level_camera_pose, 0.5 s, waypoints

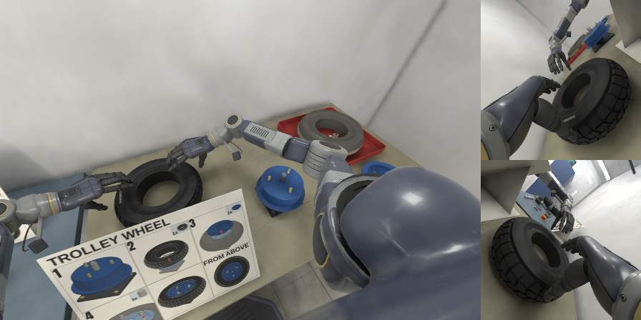R -197 529 445, -51 86 -4, -75 -47 -47, 96, tips 15 -12 123, 21 106 124, 4 106 125, -12 107 121, -27 103 103. L -398 529 318, 27 85 45, -75 48 -46, 96, tips 15 12 123, 21 -106 124, 4 -107 125, -13 -107 122, -28 -104 102. Base. Camera 1456, 0 74 67, 100 0 0
R451632361449586496425453453096t500500500i500500500m500500500r500500500l500500500 L401632330527585545425548454096t500500500i500500500m500500500r500500500l500500500 B500500500

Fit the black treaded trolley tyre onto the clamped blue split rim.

R451636361449586497425454453096m500500501l499501499 L400636330527585545425547453096t500499500i500501500m500501500
